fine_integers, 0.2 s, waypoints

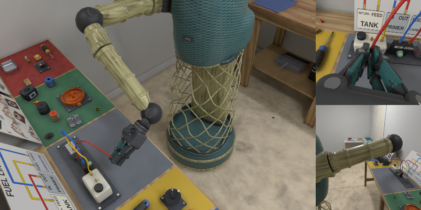R 904 81 121, 81 -23 -54, -37 -92 -16, 8. Camera 1274 617 1039, -55 -44 -71, -56 82 -8
90415,8094,12144,26512,-6368,14837,782

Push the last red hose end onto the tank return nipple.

94374,6078,13268,25443,-3834,16286,0
